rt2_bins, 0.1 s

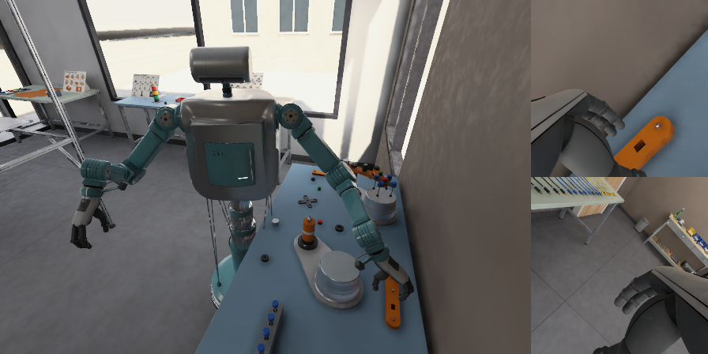R 450 -395 253, 0 0 -100, 98 -20 0, 59, tips 15 10 124, 21 84 125, 4 84 126. L 487 562 87, 2 -2 -100, -37 -93 1, 60, tips 16 -10 125, 21 -84 126, 4 -85 126. Base. Camera 1025 221 852, -85 -7 -53, -7 100 -3

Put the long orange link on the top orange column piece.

0 128 128 128 128 128 128 98 128 128 128 128 128 128 128 128 128 124 135 120 128 129 132 98 128 128 128 128 128 128 128 128 128 128 128 128
